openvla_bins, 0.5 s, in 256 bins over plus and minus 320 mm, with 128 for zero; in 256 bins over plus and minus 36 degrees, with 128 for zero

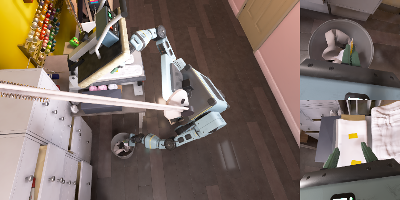R -275 -223 1206, -66 54 52, -35 -84 42, 61. L -242 402 1652, -74 29 61, 1 -90 44, 2. Camera 1986, 5 -47 -88

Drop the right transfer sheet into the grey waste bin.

127 129 130 128 128 128 141 128 128 129 128 128 128 50
